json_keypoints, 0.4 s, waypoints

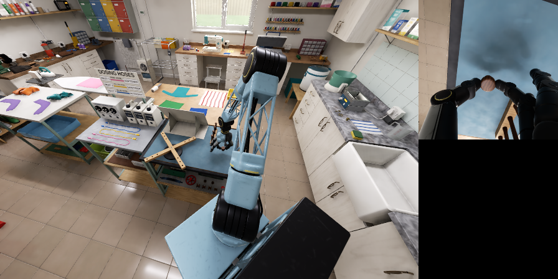R 510 -375 78, 0 -1 -100, 64 77 -1, 27, tips 0 -27 176, 30 96 176, 0 23 178, -30 97 175. Base. Camera 4 154 948, 54 -41 -73, -61 -79 0
{"arm": {"points": [509.7, -373.9, 198.4, 494.7, -392.6, 78.6, 524.4, -356.7, 78.3], "thumb": [0.0, -26.6, 175.5], "index": [30.3, 95.7, 175.9], "middle": [0.0, 23.3, 177.7], "ring": [-30.3, 96.9, 175.4]}, "base": [0.0, 0.0, 0.000]}

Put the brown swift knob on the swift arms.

{"arm": {"points": [557.7, -310.3, 226.2, 552.4, -325.8, 106.3, 562.3, -295.7, 106.2], "thumb": [0.0, -15.7, 172.4], "index": [30.3, 94.1, 176.7], "middle": [0.0, 5.8, 171.8], "ring": [-30.3, 94.3, 176.3]}}
